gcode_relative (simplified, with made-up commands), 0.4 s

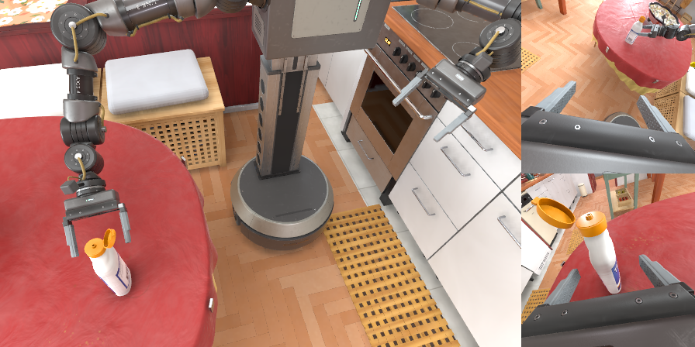R 519 -671 136, 88 7 -46, 7 -100 0, 106. L 504 69 381, 19 -73 -65, -93 -35 12, 110. Camera 937 -425 851, -59 19 -78, 25 97 4

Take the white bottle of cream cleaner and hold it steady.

T1 G91 G1 X31.8 Y6.5 Z-30.4 A0.0 B0.3 C0.3 S41.0
